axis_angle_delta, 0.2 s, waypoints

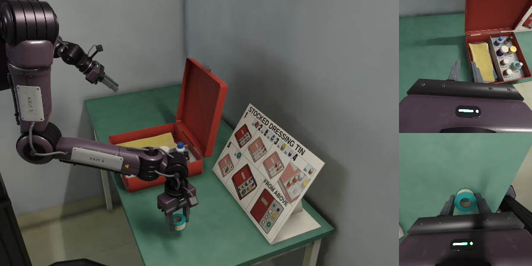R 324 -400 58, 0 0 -100, -100 1 0, 49. L 464 220 263, 62 -34 -71, -48 -87 0, 24. Base. Camera -151 -1089 868, 54 67 -51, 78 -63 0

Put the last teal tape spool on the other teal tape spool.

right position: 0.0 0.1 3.0; rotation: 0.49 0.67 -0.55 0.2; gripper: 3.9
left position: 0.0 0.0 0.0
base: 0.0 0.0 0.0
